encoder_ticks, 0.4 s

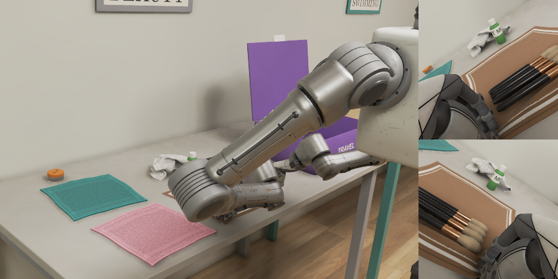R joints 20 36 -69 116 -8 -75 83, 486 -94 16, 5 8 -100, 100 -1 5, 0, tips 20 55 130, 24 61 137, 6 51 132, -11 51 131. L joints 30 44 -84 117 -11 -72 100, 483 118 14, 11 -8 -99, -99 0 -11, 0, tips 18 -46 131, 24 -61 133, 6 -64 134, -11 -64 131. Torso joints 827. Base. Camera -357 1099 667, 66 -69 -31, -71 -71 7
2277,2453,1262,3363,1954,1193,2997,0,20,55,130,24,61,137,6,51,132,-11,51,131,2392,2552,1087,3376,1919,1225,3184,0,18,-46,131,24,-61,133,6,-64,134,-11,-64,131,827,0,0,2048

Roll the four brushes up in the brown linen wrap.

2277,2453,1261,3361,1954,1193,2997,0,20,70,122,22,41,128,6,51,132,-11,51,131,2393,2551,1089,3372,1918,1227,3184,0,19,-62,124,23,-49,130,6,-57,132,-11,-59,131,827,0,0,2048
